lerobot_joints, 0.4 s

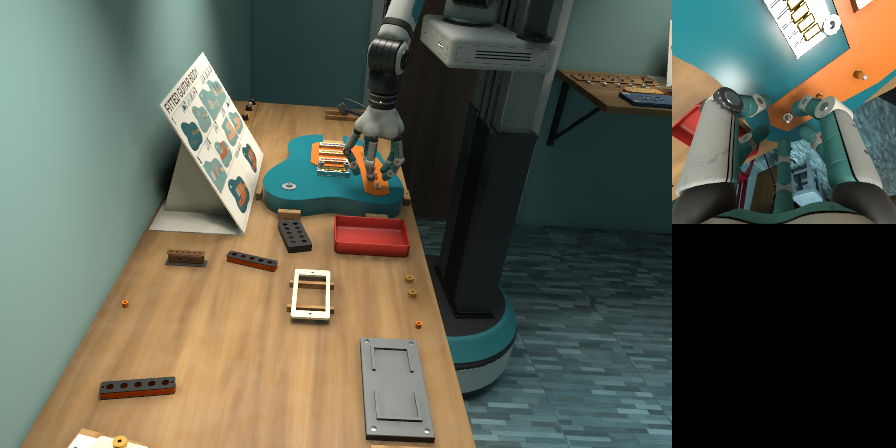R joints -57 50 93 0 37 -119, 372 479 90, 0 0 -100, -100 7 0, 48, tips 0 -39 147, 27 -8 147, 17 23 147, -17 24 147, -27 -9 147. Torso joints 830. Base. Camera 600 1634 600, -11 -87 -49, -99 9 7
{"j1.pos": -56.9, "j2.pos": 50.1, "j3.pos": 93.2, "j4.pos": -0.2, "j5.pos": 36.6, "j6.pos": -118.9, "grip.pos": 31, "thumb_x.pos": 0.0, "thumb_y.pos": -38.6, "thumb_z.pos": 147.0, "index_x.pos": 26.7, "index_y.pos": -8.3, "index_z.pos": 147.2, "middle_x.pos": 16.5, "middle_y.pos": 23.3, "middle_z.pos": 147.1, "ring_x.pos": -17.0, "ring_y.pos": 23.9, "ring_z.pos": 147.2, "little_x.pos": -26.7, "little_y.pos": -8.6, "little_z.pos": 147.0, "t1.pos": 830.5, "forward.pos": 0.0, "left.pos": 0.0, "turn_left.pos": 0.0}

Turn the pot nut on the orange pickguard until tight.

{"j1.pos": -57.3, "j2.pos": 49.9, "j3.pos": 93.4, "j4.pos": -0.1, "j5.pos": 36.7, "j6.pos": -137.3, "grip.pos": 15, "thumb_x.pos": 0.0, "thumb_y.pos": -20.7, "thumb_z.pos": 146.4, "index_x.pos": 16.7, "index_y.pos": -5.2, "index_z.pos": 146.4, "middle_x.pos": 10.5, "middle_y.pos": 15.0, "middle_z.pos": 146.3, "ring_x.pos": -10.9, "ring_y.pos": 14.4, "ring_z.pos": 146.4, "little_x.pos": -17.2, "little_y.pos": -5.4, "little_z.pos": 146.2, "t1.pos": 830.5, "forward.pos": -0.2, "left.pos": 0.0, "turn_left.pos": 0.0}
